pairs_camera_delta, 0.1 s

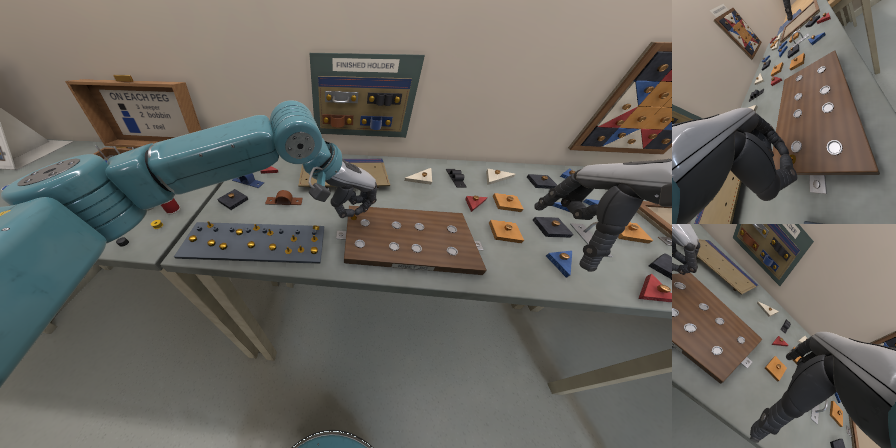R 342 8 337, 0 70 72, 9 -71 70, 72, tips 15 -12 123, 16 105 124, 6 44 75. L 40 -20 489, -1 70 72, -90 32 -31, 0, tips 17 -37 106, 19 -52 108, 7 -44 66. Base. Head 5 46. Camera 380, 0 -70 -72

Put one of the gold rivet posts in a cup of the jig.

R: position x=+0 y=+0 z=+0 grip=-1 thumb thumb_x=+0 thumb_y=+0 thumb_z=+0 index index_x=+0 index_y=+0 index_z=+0 middle middle_x=+0 middle_y=+0 middle_z=+0 | L: position x=+25 y=-1 z=+0 rotation rx=+0.0 ry=+1.7 rz=+1.1 thumb thumb_x=+0 thumb_y=-2 thumb_z=-1 index index_x=+0 index_y=+3 index_z=-1 middle middle_x=+0 middle_y=+0 middle_z=+0 | base forward=+0 left=+0 turn_left=+0.0
